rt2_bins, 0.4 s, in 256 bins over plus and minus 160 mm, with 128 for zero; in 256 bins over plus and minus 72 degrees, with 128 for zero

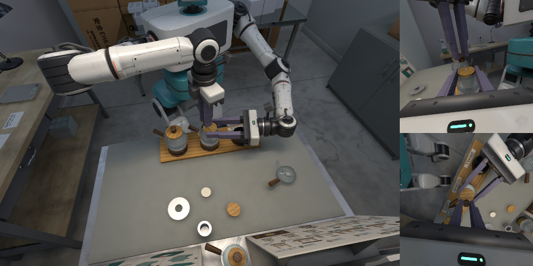R 360 -178 176, 0 0 -100, 99 -14 0, 20. L 364 -161 123, -68 -72 -12, -73 68 0, 50. Base. Camera 692 -431 648, -51 34 -79, 61 79 -4

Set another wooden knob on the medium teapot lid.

0 130 139 119 128 128 128 227 128 128 128 128 128 128 167 128 128 128
